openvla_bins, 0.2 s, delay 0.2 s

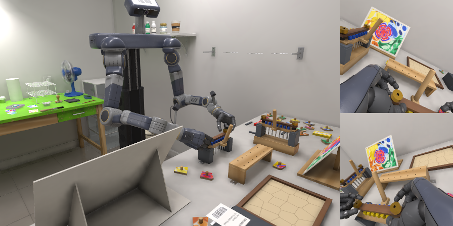R 167 116 986, 63 25 74, 71 20 -67, 20, tips 15 23 124, 15 71 126, 6 44 74, -10 40 66, -21 39 59. L 274 82 1084, -28 69 -67, -95 -9 31, 19, tips 15 -23 124, 15 -71 125, 7 -43 75, -10 -40 66, -22 -39 60. Base. Camera 509, -1 -96 -29

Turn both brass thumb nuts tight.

128 128 128 128 128 128 52 128 128 128 128 128 128 128 128 128 128 128 128 128 128 128 128 128 128 128 128 128 52 128 128 128 128 128 128 128 128 128 128 128 128 128 128 128 128 128 128
